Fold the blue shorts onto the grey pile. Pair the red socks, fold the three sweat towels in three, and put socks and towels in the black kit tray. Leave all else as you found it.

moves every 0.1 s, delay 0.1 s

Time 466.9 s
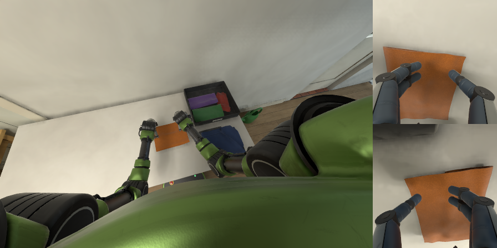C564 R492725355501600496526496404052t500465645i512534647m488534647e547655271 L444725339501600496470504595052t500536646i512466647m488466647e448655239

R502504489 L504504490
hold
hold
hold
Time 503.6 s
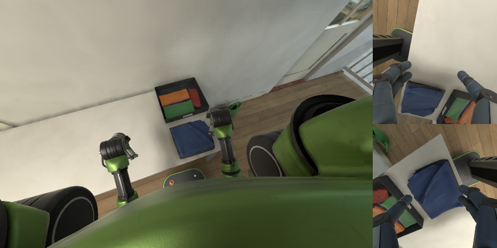C564 R542674331500600500492500400090t500446646i512553647m488553647e560652237 L425674295500600500446500584089t500554645i512447647m488448647e456651203

hold
hold
hold
hold
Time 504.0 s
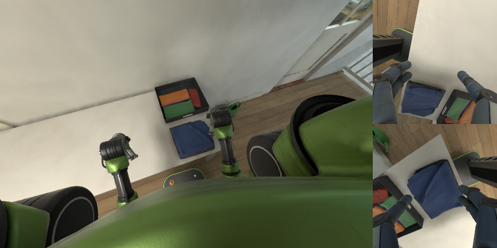C564 R542674331500600500492500400090t500446646i512553647m488553647e560652237 L425674295500600500446500584089t500554645i512447647m488448647e455651204

hold
hold
hold
hold
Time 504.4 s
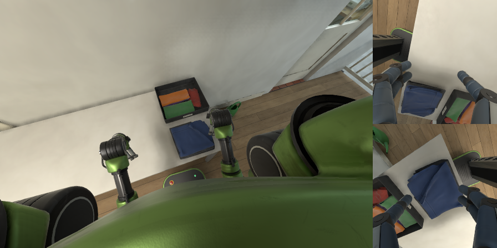C564 R543674331500600500492500400090t500446646i512553647m488553647e560652236 L426674295500600500446500584089t500554645i512447647m488448647e456651203

hold
hold
hold
hold
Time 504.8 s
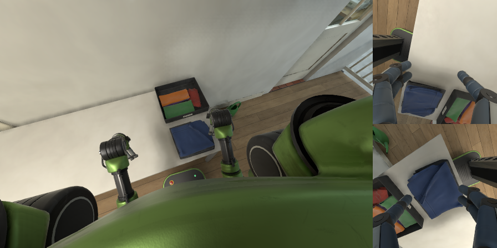C564 R542674331500600500492500400090t500446646i512553647m488553647e560652237 L425674295500600500446500584089t500554645i512447647m488448647e455651203

hold
